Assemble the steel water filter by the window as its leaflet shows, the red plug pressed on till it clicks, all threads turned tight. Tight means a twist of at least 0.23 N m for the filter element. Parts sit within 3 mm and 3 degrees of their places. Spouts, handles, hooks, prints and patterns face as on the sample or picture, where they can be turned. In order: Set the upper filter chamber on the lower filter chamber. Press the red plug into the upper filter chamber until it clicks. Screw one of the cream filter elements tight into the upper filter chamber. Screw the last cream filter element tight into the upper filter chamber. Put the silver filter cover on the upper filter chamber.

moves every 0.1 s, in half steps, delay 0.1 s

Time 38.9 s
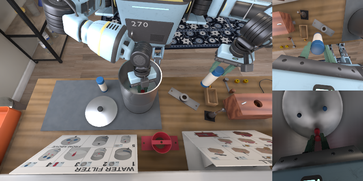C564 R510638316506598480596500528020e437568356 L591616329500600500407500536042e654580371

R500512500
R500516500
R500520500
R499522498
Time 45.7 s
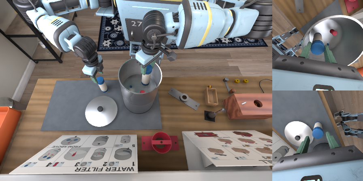C564 R450649345499600499529501596056e388582390 L513618335499600500427499431042e591559338

hold
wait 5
L499510498
L499506498
hold
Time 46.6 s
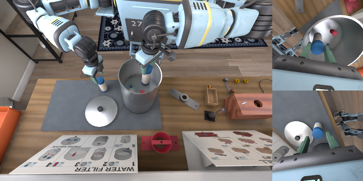C564 R450649345499600499529501596056e388582390 L513618335499600500427500431042e591559338

L499504503
hold
L501506502
L503506501
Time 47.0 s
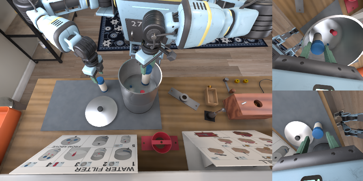C564 R450649345499600499529501596056e388582390 L513618335500600499427499431042e591559338

hold
L502504499
L504506498
L501506497
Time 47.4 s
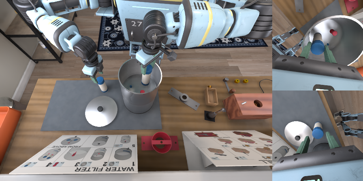C564 R449649345499600499529501596056e388582390 L513618335499600500427499431042e592559338

L499506498
L498506496
L496506497
L497506499
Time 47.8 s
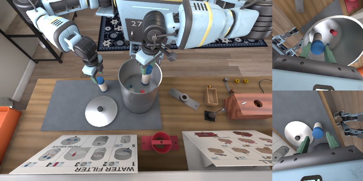C564 R450649345499600499529501596056e388582390 L513618334499600500427500432042e592559337

hold
L496504502
hold
L499504503
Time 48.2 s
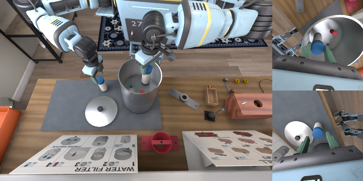C564 R450649345499600499529501596056e388582390 L513618335500600500427500431042e591559337

L503500501
L502502499
L500506500
L500506500498500501500
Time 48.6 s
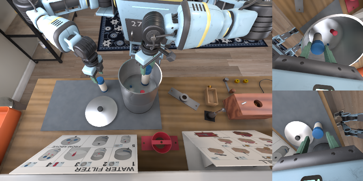C564 R450649345499600499529501596056e388582390 L513619335499600500427499431042e591560337

L500506500
L499508498497500504500
L500508500499500503500
L500508500501500502500
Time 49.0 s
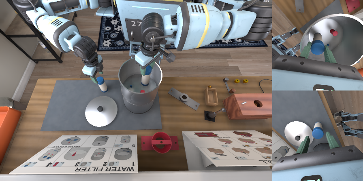C564 R449649345499600499529501596056e388582390 L513619335500600500427501431042e591560337

L500508500502500499500
L500506500504500498500
hold
hold
L499500498500500500500
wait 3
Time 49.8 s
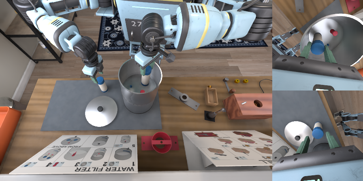C564 R449649345499600499529501596056e388582390 L513619335500600501427501431042e590560337

hold
L500500500500530500500
L500500500500564500500
L500500500500588500500
L500498500501602502500e502518495
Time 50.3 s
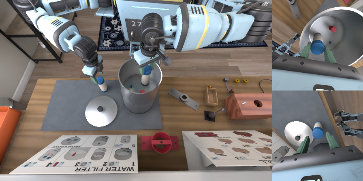C564 R449649345499600499529501596056e388582390 L513619334501600500410501457042e590562337

L500498500501610502500
L500498500501612502500
L500498500501612502500e502520495
L500498500503610501500
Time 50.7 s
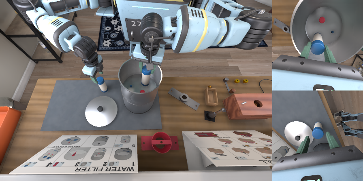C564 R449649345499600499529501596056e388582390 L513619335501600500407501537042e590566335

L500498500503610501500
L501498502503612501500e503516496
L501498502503612501500
L500498500503610501500
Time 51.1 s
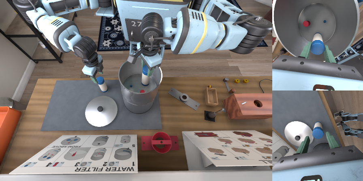C564 R449649345499600499529501596056e388582390 L512619335500600500465500594042e590570334

L500498500503610501500e501514497
L502498499503612501500
L502498499503612501500
L500498500502610499500e496512497
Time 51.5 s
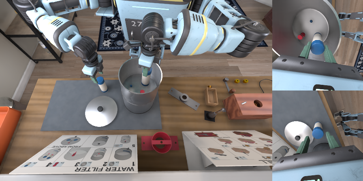C564 R449649345499600499529501596056e388582390 L513619334500600500545500589042e590574334

L501498502502610499500
L501498502502612499500
R500500500 L501498502502612499500e497510499
L500498500502612499500
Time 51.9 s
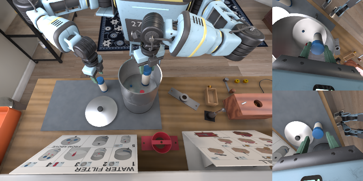C564 R449649345499600499529501596056e388582390 L512619335500600500596500527042e590577333

L500498500502610499500
L500498500501610502500e497510499
L501498502500612500500
L500496500500610500500e497500499
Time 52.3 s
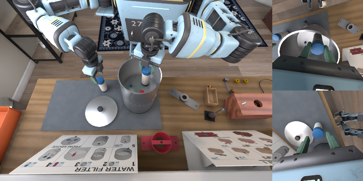C564 R449649345499600499529501596056e388582390 L513619334500600501585501447042e589580333

L499496503503596501500e501482502
L500496500500576500500
L500496500500544500500
L500496500500516500500
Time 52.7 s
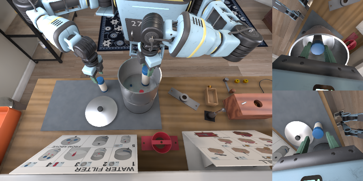C564 R449649345499600499529501596056e388581390 L513619335500600501536501407042e589578333

L500496500
L500496500500500500500
L500498500500500500510
hold
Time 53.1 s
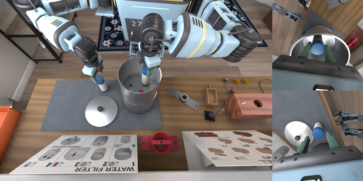C564 R449649345499600499529501596056e388582390 L513619334500600501533501406042e589579333

hold
hold
L501502502500494500500e503492501
L501500502500470500500
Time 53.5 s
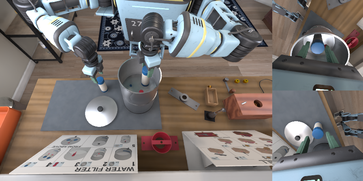C564 R449649345499600499529501596056e388582390 L513619334500600501533501406052e589579333

L500500500500440500500
L500500500499412498500
L500500500499396498500e501484502
L500500500500390500500
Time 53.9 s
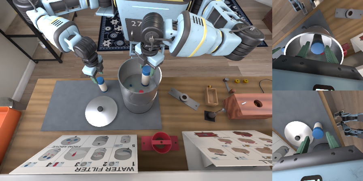C564 R449649345499600499529501596056e388582390 L513619335501600501575500434052e590577333

L500500500500390500500
L500500500499390498500e502482504
L500500500499388498500
L500498500499388498500
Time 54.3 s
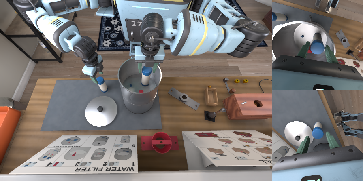C564 R449649345499600499529501596056e388582390 L513619335500600501599500510052e590574334

L500500500500390500500e502482504
L500498500500390500500
L500500500499388498500
L500500500499388498500e500480504
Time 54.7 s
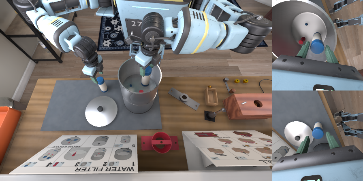C564 R449649345499600499529501596056e388582390 L513619335500600501567499574052e591570334

L500500500500390500500
L500498500500390500500
L500500500499388498500e501478506
L500500500499388498500
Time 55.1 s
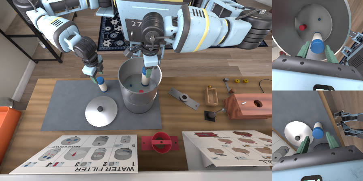C564 R449649345499600499529501596056e388582390 L513619335500600501491499600052e591566335

L500500500500390500500e500472509
L500500500500390500500
L500498500500388500500
L500500500500388500500e499480507
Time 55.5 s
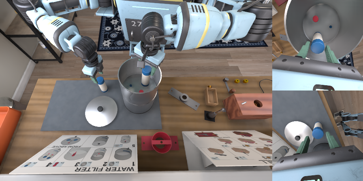C564 R449649345499600499529501596056e388582390 L513619335500600500414500552052e591561337

L500500500500392500500
L500500500500406500500e495478507
L500500500500424500500
L500498500500456500500
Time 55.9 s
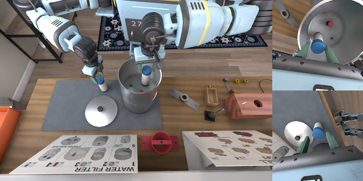C564 R449649345499600499529501596056e388582390 L513619334500600500402500479052e590556339

L500500500502484499500
hold
hold
L500500500500502500460
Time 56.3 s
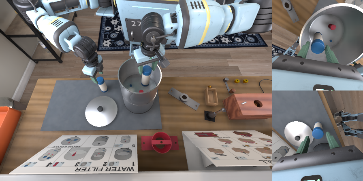C564 R449649345499600499529501596056e388582390 L513619334500600501406501466052e590555339

L501500502500502500460
L500500500498500501460
L500500500500500500490
L500500500500504500490
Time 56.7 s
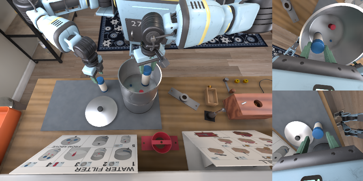C564 R449649345499600499529501596056e388582390 L513619335500600501406501467042e590555339

L500500500498528501490
L500500500498558501500e503508496
L500500500498586501500
L500502500499602503500
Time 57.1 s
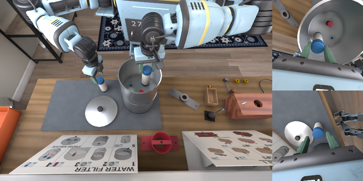C564 R449649345499600499529501596056e388582390 L513619335501600501400501496042e590556338

L500502500501608502500e503522492
L498502501501610502500
L498502501501612502500
L498502501502612504500e505524493
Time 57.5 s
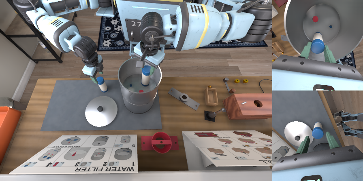C564 R449649345499600499529501596056e388582390 L513619335501600500429501570042e590561337

L500502500502610504500
L498502501504610503500
L498502501504612503500e502520495
L498502501504612503500
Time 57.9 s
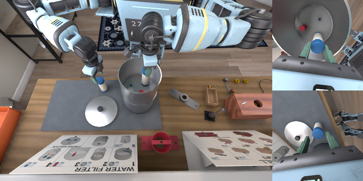C564 R449649345499600499529501596056e388582390 L513619334501600499504501600042e590566335

L500502500505610502500
L500502500505610502500
L500502500504612500500e500520496
L499502503504612500500
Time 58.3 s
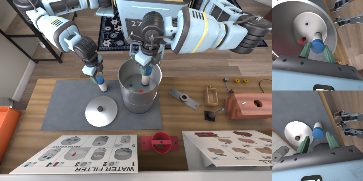C564 R449649345499600499529501596056e388582390 L513619334500600499576501565042e591570334

L501502502504610500500
L501502502505612497500e496516497
L501502502505612497500
L501502502504610498500
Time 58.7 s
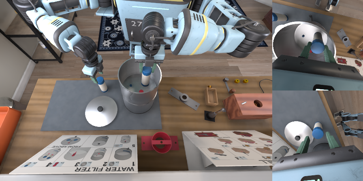C564 R449649345499600499529501596056e388582390 L513619334499600499599501487042e591574334

L501502502503610496500e492512497
L501502502503608496500
L501502502503594496500
L501502502501576497500
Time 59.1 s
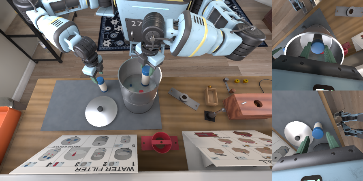C564 R449649345499600499529501596056e388582390 L513619335499600500559501420042e590577333

L500502500501544497500
hold
hold
hold
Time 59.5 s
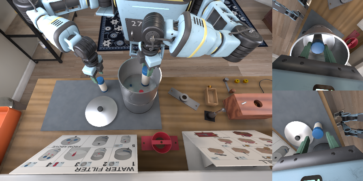C564 R449649345499600499529501596056e388582390 L513619335499600500536501407042e590579333

L500502500501500497510
hold
hold
hold
L500498500499482498500e498488501
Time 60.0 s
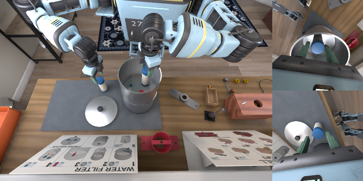C564 R449649345499600499529501596056e388582390 L512619335500600501535501406052e590579333

L501498502499452498500
L500500500500424500500
L500500500500404500500e501488502
L500500500500392500500
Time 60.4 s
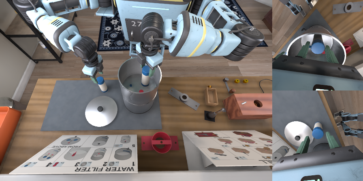C564 R449649345499600499529501596056e388582390 L513619335500600501563500423052e590577333

L500500500500388500500
L500502500499388498500e504484503
L502500499499390498500
L500498500500390500500e502480504
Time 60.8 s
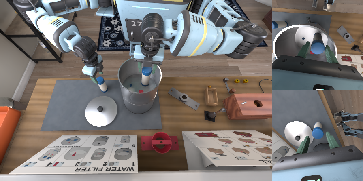C564 R449649345499600499529501596056e388582390 L513619335500600501600500494052e590574333

L500500500500388500500
L500498500499388498500
L500500500500390500500e500482504
L500500500500390500500
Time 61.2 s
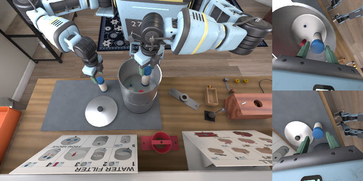C564 R449649345499600499529501596056e388582390 L513619335500600500572500569052e590571334

L500500500500388500500
L500502500500388500500e500482504
L500498500499390498500
L500498500501390497500e499474507
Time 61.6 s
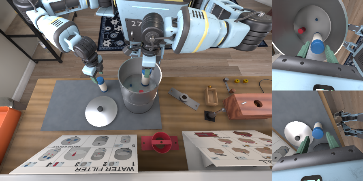C564 R449649345499600499529501596056e388582390 L513619335500600500497500600052e591567335

L500500500500388500500
L500500500500388500500
L500500500500390500500e499478507
L500500500500390500500
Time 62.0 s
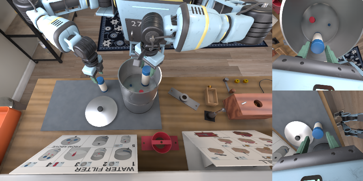C564 R449649345499600499529501596056e388582390 L513619335500600500424500565052e591562336

L500500500499390498500e498472510
L500500500500396500500
L500498500500410500500
L500500500500438500500
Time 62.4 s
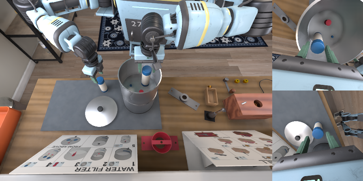C564 R449649345499600499529501596056e388582390 L513619334500600500400500490052e590557338

L500500500500472500500
hold
hold
L500500500500500500460
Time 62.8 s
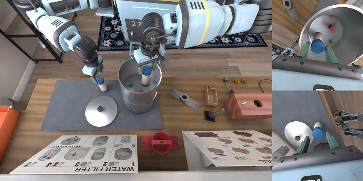C564 R449649345499600499529501596056e388582390 L513619335500600501407500463052e590556339

L500500500500500500460
L500500500500500500460
L500500500500500500490
L500500500500506500490
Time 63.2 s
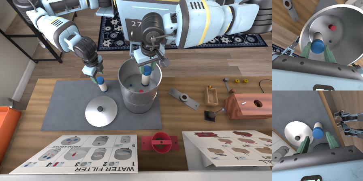C564 R449649345499600499529501596056e388582390 L513619335500600501407500463042e590556339

L500500500500532500490e499502498
L500500500500562500500
L500500500500588500500
L500500500500604500500e504524491
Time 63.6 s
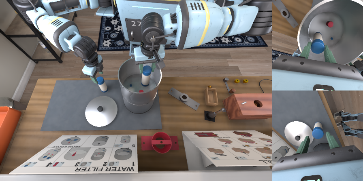C564 R449649345499600499529501596056e388582390 L513619335500600500400500494042e590557338

L500500500501610502500
L500500500501610502500e499518494
L500500500501610502500
L500502500501612502500
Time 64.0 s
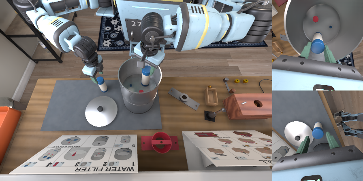C564 R449649345499600499529501596056e388582390 L513619335501600500427501569042e590562337

L498502501503612501500
L498502501503610501500e502520495
L500502500503610501500
L500502500503612501500
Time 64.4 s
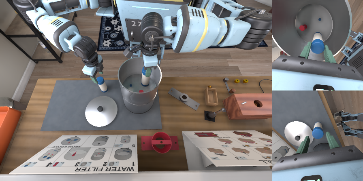C564 R449649345499600499529501596056e388582390 L513619334501600499502501600042e590566335

L500502500503612501500e500518496
L500502500503610501500
L500502500504610500500
L500502500504612500500e498518496
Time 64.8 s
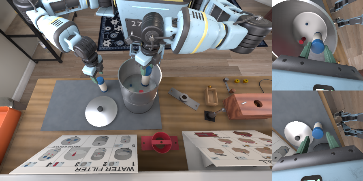C564 R449649345499600499529501596056e388582390 L513619334500600499575501566042e591570334

L501502502504612500500
L501502502504612498500
L501502502504612498500e496516497
L501502502504610498500
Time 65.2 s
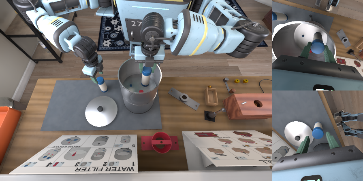C564 R449649345499600499529501596056e388582390 L513619334499600499599501489042e590574333

L501502502504610498500
L501502502504610498500e492512497
L501502502503598496500
L501502502501578497500
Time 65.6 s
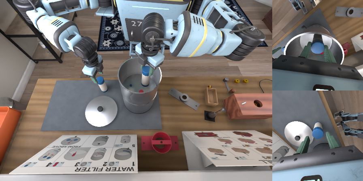C564 R449649345499600499529501596056e388582390 L513619334499600500560500420042e590577333

L501502502501546497500
hold
hold
hold
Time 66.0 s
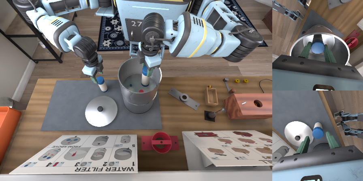C564 R449649345499600499529501596056e388582390 L513619335499600500535500406042e590579333

L500502500501500497510
hold
hold
L500498500
L500498500500480500500
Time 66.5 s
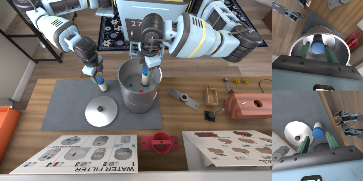C564 R449649345499600499529501596056e388582390 L513619335500600501535500406052e590579333

L500500500500444500500e501490502
L500500500500414500500
L500500500500398500500
L500500500499392498500e501486502
